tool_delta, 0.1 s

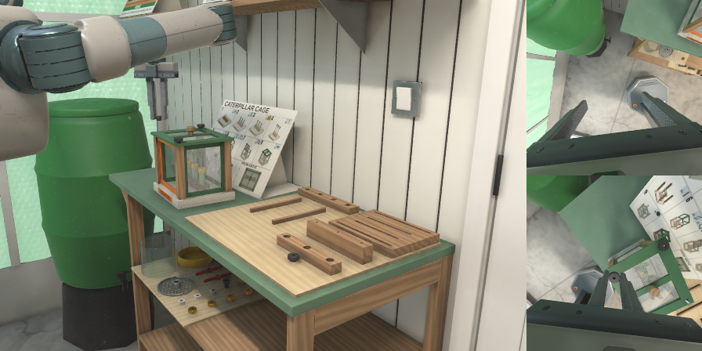R -332 209 1475, 0 100 -1, 99 0 -15, 25. L -773 118 1493, 0 100 0, 86 0 -52, 128. Base. Camera 456, 0 26 96, 100 0 0

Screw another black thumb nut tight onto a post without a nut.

R504495508500500495475 L500501500500500500500
